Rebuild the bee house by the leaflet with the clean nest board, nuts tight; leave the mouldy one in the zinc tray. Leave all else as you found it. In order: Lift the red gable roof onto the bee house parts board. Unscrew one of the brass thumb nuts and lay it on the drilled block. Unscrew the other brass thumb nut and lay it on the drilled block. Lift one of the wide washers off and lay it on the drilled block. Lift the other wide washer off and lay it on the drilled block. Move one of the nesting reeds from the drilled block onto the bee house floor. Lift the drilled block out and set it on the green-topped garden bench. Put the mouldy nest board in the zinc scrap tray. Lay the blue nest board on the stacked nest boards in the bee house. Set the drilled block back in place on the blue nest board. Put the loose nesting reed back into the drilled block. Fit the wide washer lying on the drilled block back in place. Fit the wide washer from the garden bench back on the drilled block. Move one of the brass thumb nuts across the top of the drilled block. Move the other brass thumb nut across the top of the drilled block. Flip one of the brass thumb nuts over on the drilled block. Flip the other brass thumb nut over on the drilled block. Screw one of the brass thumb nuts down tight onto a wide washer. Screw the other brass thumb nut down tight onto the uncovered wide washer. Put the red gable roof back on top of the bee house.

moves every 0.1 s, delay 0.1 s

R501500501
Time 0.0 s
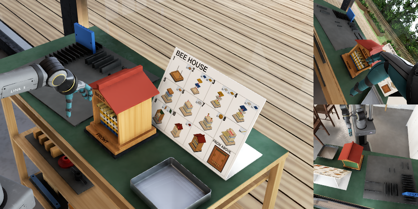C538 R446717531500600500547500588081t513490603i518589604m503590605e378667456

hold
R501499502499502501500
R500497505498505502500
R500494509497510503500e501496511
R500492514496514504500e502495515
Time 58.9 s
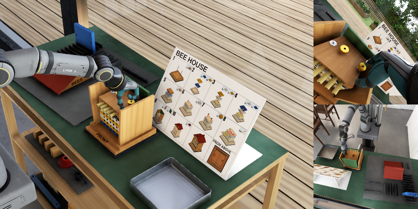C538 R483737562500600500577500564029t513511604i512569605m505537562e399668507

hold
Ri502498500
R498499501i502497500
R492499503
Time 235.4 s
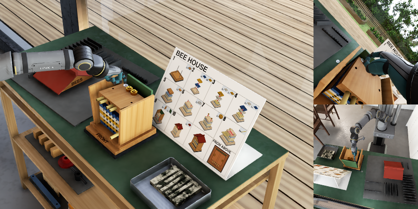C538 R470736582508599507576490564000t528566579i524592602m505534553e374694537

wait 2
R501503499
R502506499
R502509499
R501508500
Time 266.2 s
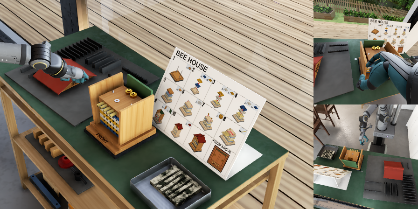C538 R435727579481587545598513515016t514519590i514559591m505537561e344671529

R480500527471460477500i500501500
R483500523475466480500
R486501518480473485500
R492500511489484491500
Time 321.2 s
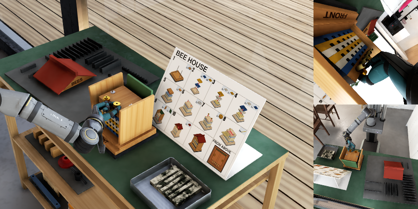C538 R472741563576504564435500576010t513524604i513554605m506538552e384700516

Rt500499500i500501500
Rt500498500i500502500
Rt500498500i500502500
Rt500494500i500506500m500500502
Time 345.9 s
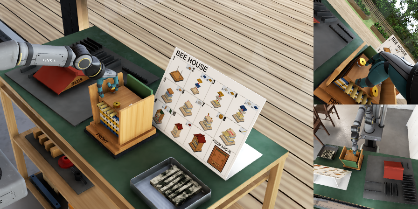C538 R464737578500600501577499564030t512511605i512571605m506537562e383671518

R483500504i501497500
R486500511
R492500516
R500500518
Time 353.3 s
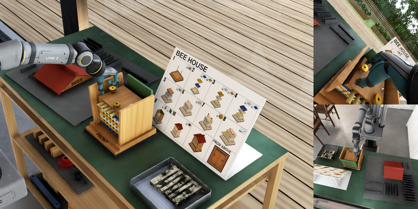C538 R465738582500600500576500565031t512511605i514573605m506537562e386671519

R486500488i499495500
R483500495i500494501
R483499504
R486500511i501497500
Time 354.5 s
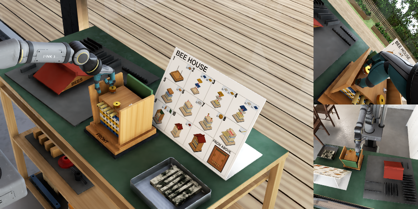C538 R463738585500600500576500565027t512511605i514565606m506537562e385671519

hold
hold
Ri499498500
R501499497i499497500
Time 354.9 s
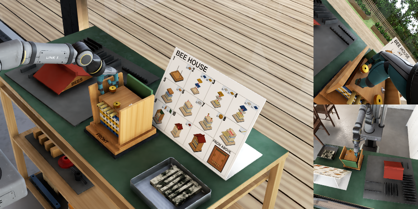C538 R465738584500600500576500564030t512511605i513571605m506537562e386672519

R503499492i499496500
R503499486i500495500
R499499483i500494500
R493499483i501493500
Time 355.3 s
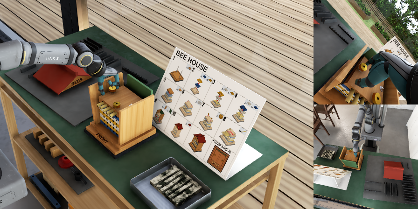C538 R466738582500600500577500564030t512511605i511571605m506537562e386671519

R486499489
R483500495i502495500
R483500504i501499500
R486500511i500502501
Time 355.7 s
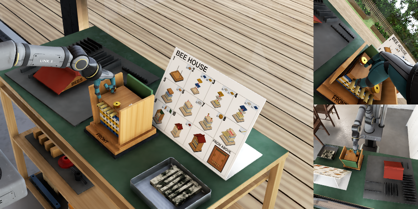C538 R462738577500600500577500564027t512511605i512565605m506537562e381670516

R492500516
R499500518i500502500
R508501516
R514500512
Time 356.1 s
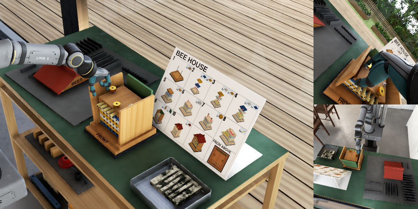C538 R458738582500600500577500564027t512511605i513566606m506537562e380670517

R518500504i500501500
R519500496
R516500487i499504500
R512500481i498503500
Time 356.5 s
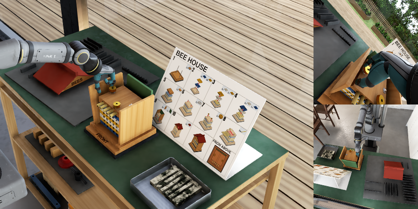C538 R463738585500600500576500565027t512511605i514566605m506537562e385671519

R503500478
R494500481i498496500
R486500487i499494500
R482499495i500495500
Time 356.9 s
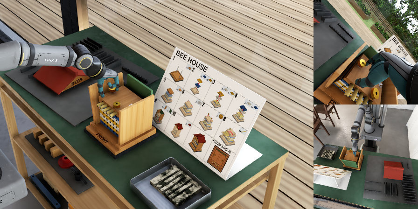C538 R465738579500600500577500564030t512511605i512572605m506537562e384671517

R482499504i501496500
R485500511
R492500517i501500500
R500501518
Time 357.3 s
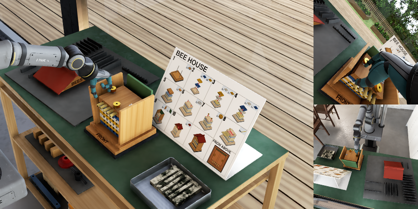C538 R459738579500600500577500564028t512511605i512566605m506537562e380669516

R508500516
R514500511
R518500504i500502500e516505502
R520500496i500504500
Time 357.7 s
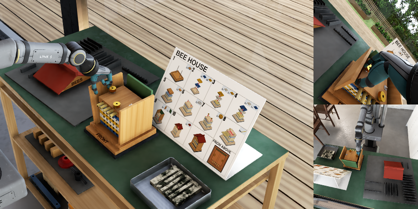C538 R460738584500600500577500564027t512511605i513564605m506537562e383670518

R517500487i499505500
R512500481i498504500
R502500479
R494500481
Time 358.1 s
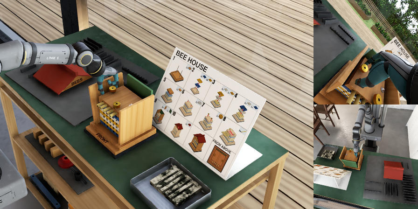C538 R465738582500600500576500565031t512511605i513572605m506537562e386671518

R486500487i499494500
R482500494i500493500
R482500504
R484500511i502493501
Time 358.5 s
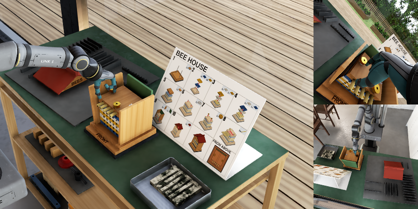C538 R462738577500600500577500564030t512511605i510571605m506537562e382670515

R491500518
R499500519i502499500
R508500516i501502500
R514500511
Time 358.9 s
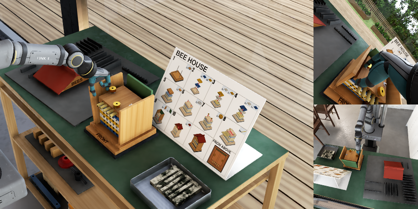C538 R458738582500600500577500564027t512511605i513565606m506537562e381670516

R517500503
R518500497t500503500i499497500
R515500496t500505500i499495500
R513501497
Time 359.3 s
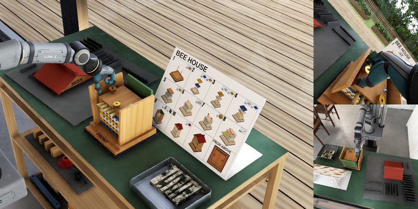C538 R463738585500600500576500565027t512512605i514566606m506537562e386671518

R509501499t501505500i499500500
R507501501t501503499i500496499
R505501503t501506499i500492499m500500498
R505501504500498500500t501510498i501488498m500500497
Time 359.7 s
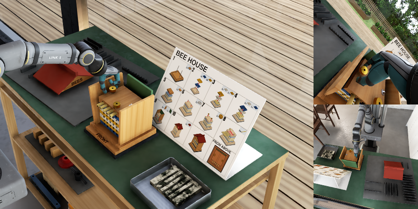C538 R466739585500600500577500564021t513517605i513565606m506537562e388672519

R504501503500485500500t501511498i501488498
R502500501500469500500t499497501i499501500m500500502
R501499500500453500500
R501499499501444500500t498493501i499505501
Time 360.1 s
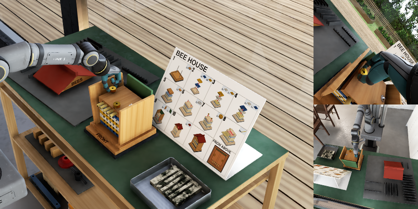C538 R467739586500600499566501575011t514523604i514556605m506537560e392674518

R501499500501442500500t499497500
R501499500502446500500t500503500i500498500
R500499500501464500500t500506500i500494500
hold
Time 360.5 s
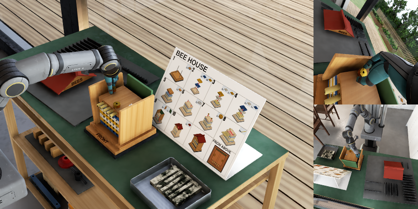C538 R468739586501600499506501600018t513518605i513561606m506537563e406682514

Rt500501500i500498500
R500500500t500504499i500497499m500500499
Rt501509498i501493498m500500497
Rt501512497i502489497
Rm500500497
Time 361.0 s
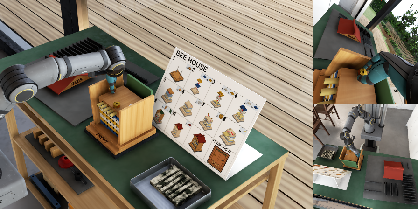C538 R468739586500600500490500600011t513522604i513555605m506537561e410686515

Rt501513497i501489497m500500497
Ri501489497
R500500500500503501500m500500497
R500500500500517501500
R500500500500534500500
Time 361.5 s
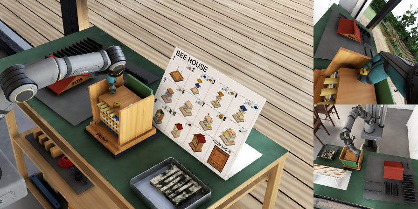C538 R468739586500600500491500600010t512523605i513554605m506537557e410686515

R500500500500551500500m500500498
R500500500499561500500
R500500500499564500500
R500500500499562500500t503512497m500501498
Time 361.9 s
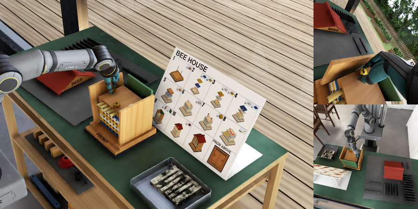C538 R468739586499600500542501591010t512523604i513555605m506537555e398677516

R500500500500560499500
R500500500500560499500
R500500500499562499500
R500500500499564499500
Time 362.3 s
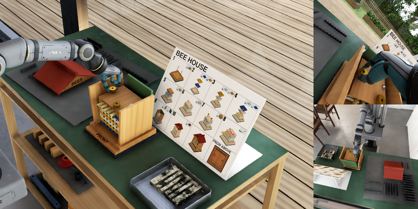C538 R468739586498600500592501539010t513524604i513556605m506538553e387673524

R500499499499556498500t501506498i501493498
R500500499499535498500t500501500i500499500
Rt499499500i500501500
Rt500498500i500501500
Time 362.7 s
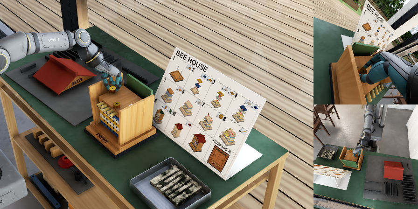C538 R468739586500600501597500474011t513524604i513556605m506538553e387677535

R500500499499490500500t500498500i500502500
R500500500499469501500t500497500i500502500
R500499500500450501500t500497500i500503500
R500499499501440500500t500497500i500502500m500499502
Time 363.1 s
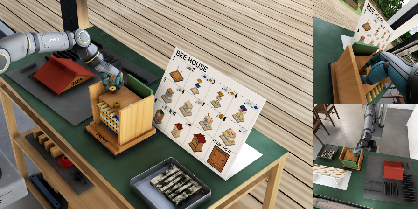C538 R468739586500600500599500484014t513522605i513559606m506538553e387676533

R500499499501438500500i500501500m500499504
R501499499501439499500m500500505
R502499500501440500500m500500505e527506471
R502498500501439500500m499500505
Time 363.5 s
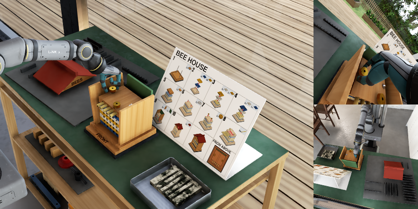C538 R467739586499600499584501554017t513519605i513561606m506537556e388673522

R502498500502436500500
R501497501502435500500m500499503
R501498500503439501500t500504500i500496500m500500502
R501499500502459501500t500505500i500494500
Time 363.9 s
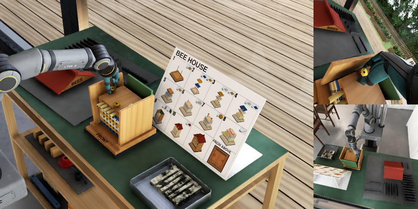C538 R467739586501600498525501597017t513519605i513561606m505537561e402679515

Rt500505500i500494500
Rt500502499i500497499
Rt500505498i500495498m500500499
Rt500510497i501491497m500500497
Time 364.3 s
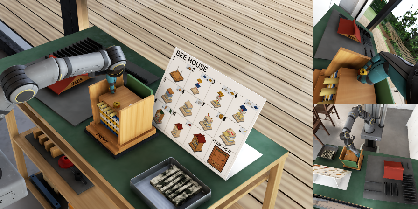C538 R468739586500600500490500599012t513522604i513556605m505537562e410686515

Rt501511497i502490497
Rt501512497i502490497m500500497
Rm500500497
hold
R500499500500504500500m500500497
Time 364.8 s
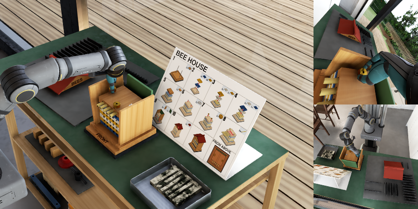C538 R468739586500600500490500599010t513523604i514554605m505537559e410686515

R500499500500518500500
R500499500500535500500
R500499500499552500500m500500498
R500500500499561500500
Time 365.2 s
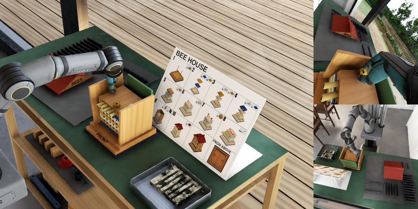C538 R468739586500600500508500600010t512523604i514554605m505537556e406682514

R500500499499564500500
R500500499500563499500m500501498
R500499499500561499500
R500499500500560499500t503509498
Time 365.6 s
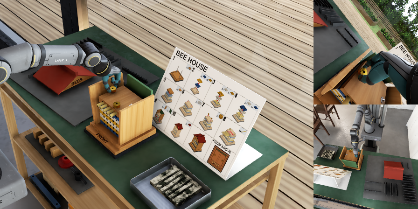C538 R468739586499600499573501568009t512525604i514555605m505537554e391674520

R500499500499561499500
R500499500499564499500
R500499500499554498500t501504499i500494499
R500499499499533498500t499500500i500499500
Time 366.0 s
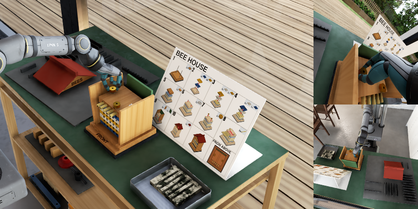C538 R468739586498600501600502501009t512525604i514556605m505538553e386675530

R500499499t499499500i500501500
Rt500498500i500501500
R500500499499488500500t500498500i500502500
R500500499499467501500
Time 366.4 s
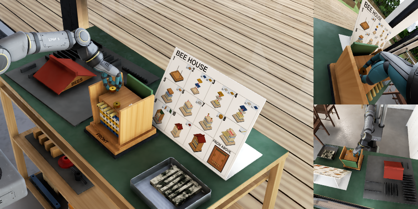C538 R468739586500600501596500473012t512523604i513558605m505538553e387678535

R500500499500449501500
R500499499501440501500
R501499500501439500500
R501499500501439499500
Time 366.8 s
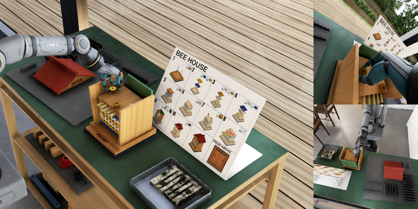C538 R467739586499600500598501522014t512522604i513560605m505538553e386674527

R502499500501440499500
R502498500501439500500t501498500m500499504e538513473
R501498500502437500500
R501498500502435501500t501497500m500499505
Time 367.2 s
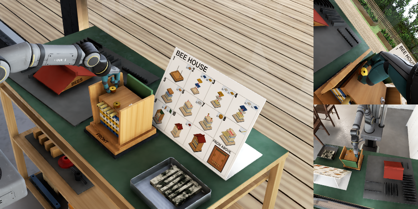C538 R467739586500600498558501581014t512522604i513559605m505538553e394675518

R501498499502441501500t500503501i499497500m500500507
R501499499502461501500i499496500m500500506
R501500499i499495500m500500504
Rt500502499i500498499m500500501
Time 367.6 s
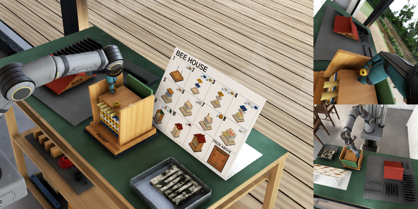C538 R468739586500600500493500600013t513521605i513558605m505537561e409685514

Rt500506498i501495498m500500499
Rt501509497i502493498m500500497
hold
Ri501493499m500500497
Rm500500497
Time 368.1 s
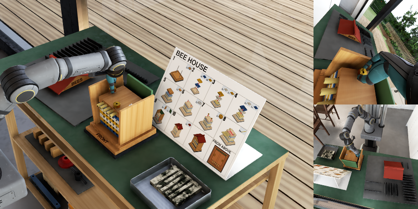C538 R468739586500600500490500599010t513523604i514555605m505537560e410686514

Rt499504499i499496499
R500500500500505500500i500497499m500500497
R500500500499520500500
R500500500499537500500
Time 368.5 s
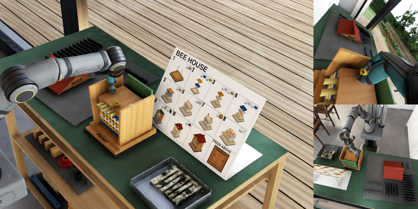C538 R468739586500600500493500600011t513522604i513556605m505537556e410686514

R500499500499553500500
R500500500500562500500t502505499i500496499
R500500500500564500500t502506499i500495499
R500499500500563499500t503507499i501493499m500501499
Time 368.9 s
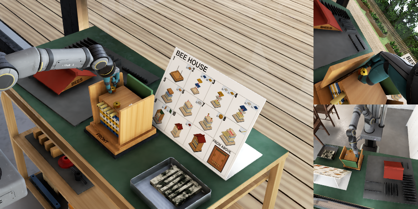C538 R468739586499600499553501585010t512523604i513556605m505537556e398676516

R500499500500561499500t503508498i501492498m500501498
R500499500499560499500t502508498i501490497
R501499500499561499500t502509498i501488497m500500498
R501499499499564499500t502508498
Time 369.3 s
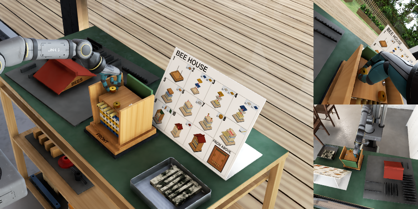C538 R468739586498600501596501528009t512525604i513556605m505538554e387673525

R500499499499552498500t501504499i501495499m500500499
R500499499499531498500t499500500i500501500m500500501
Rt499499500i500502500
R500499499499502500500t500498500i500502500
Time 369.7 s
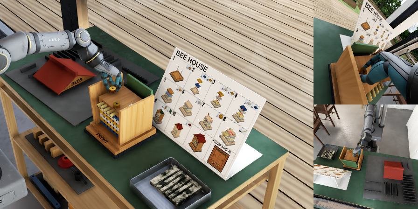C538 R468739586500600501596500474011t512524604i513557605m505538553e387677535

R500499499499486500500t500498500i500502500
R500500500500465501500
R500500500500447501500t500498500
R500500499501440500500t500497500m500499503
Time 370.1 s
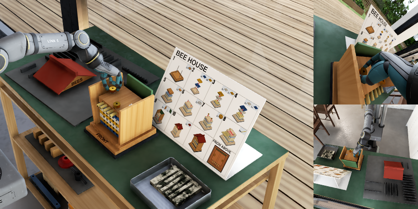C538 R468739586499600500600501496014t512522604i513559605m505538554e386676533

R501499499501439500500
R501499499501440500500
R502498499501440500500m500500503
R502498500501438500500m500500504
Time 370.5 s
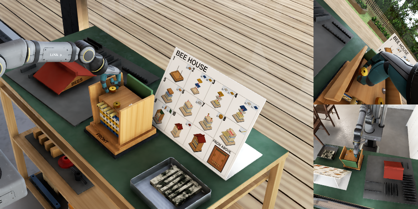C538 R467739586499600499577502564016t512520604i513560605m505537557e388673522

R502498500502436500500m500500503
R501498501502435500500m500500502
R501499500503443501500t501504501i500496500m500500503
R501500500502463501500i500495500
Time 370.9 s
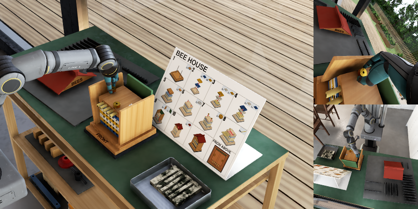C538 R468739586501600499512501599016t512520604i513560605m505536560e402679516

R501500499i500495500
Rt500502499i500498499
Rt500506498i501495498m500500498
R500500500t500510497i501491497m500500497
R500500500500501500500
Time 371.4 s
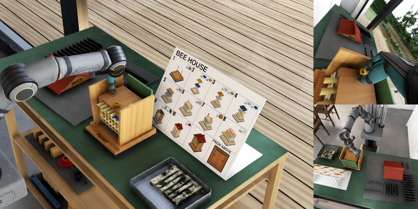C538 R468739586500600500489500599011t513522604i513556605m505537562e410686516

Rt500510497i501490498m500500497
Rt500511497m500500497
hold
R500499500500504500500t501515496i502486496m500500497
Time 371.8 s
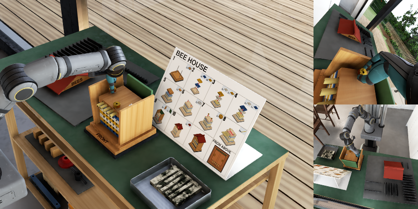C538 R468739586500600500490500599010t513523604i513555605m506537558e410686516

R500499500500515500500t501520493i503482493
R500499500500527500500m500500497
R500500500500537500500t502521493i503481493
R501499500500543500500t502520494i501483494m500500498
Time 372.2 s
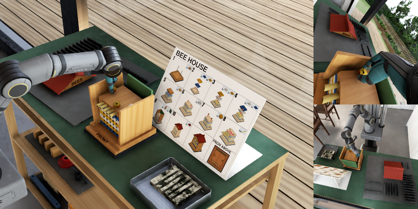C538 R468739586500600500510500599009t512524604i515554605m506537555e406682515

R501500500500545500500t502513497i499489497m500501498
R501499499499546500500t503509498i498492498
R501500499499547500500
R501500499500548500500t503510497i501490497
